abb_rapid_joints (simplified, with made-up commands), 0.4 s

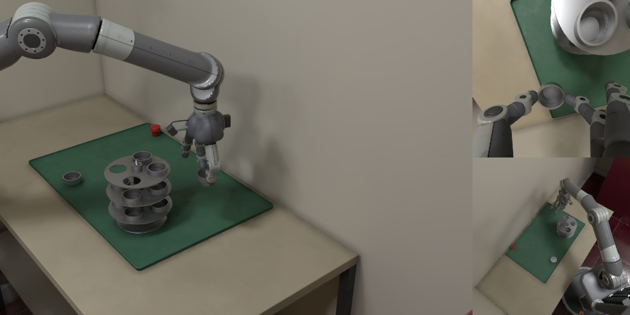R joints 7 58 9 57 -29 78 -122, 783 -22 181, 0 2 -100, -19 98 2, 47, tips 0 -37 175, 30 105 172, 0 34 178, -30 106 171. Torso joints 841. Base. Camera 653 -1401 999, 13 86 -49, 99 -15 0
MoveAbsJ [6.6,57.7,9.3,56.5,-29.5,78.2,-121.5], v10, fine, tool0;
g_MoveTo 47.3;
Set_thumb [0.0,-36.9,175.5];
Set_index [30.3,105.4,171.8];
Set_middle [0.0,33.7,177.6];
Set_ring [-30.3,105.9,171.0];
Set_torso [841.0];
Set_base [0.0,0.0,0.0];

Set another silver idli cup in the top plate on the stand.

MoveAbsJ [9.7,43.8,11.8,73.2,-29.0,75.6,-127.2], v300, fine, tool0;
g_MoveTo 32.8;
Set_thumb [0.0,-22.1,171.7];
Set_index [30.3,104.0,172.3];
Set_middle [0.0,12.0,170.9];
Set_ring [-30.3,97.9,175.1];
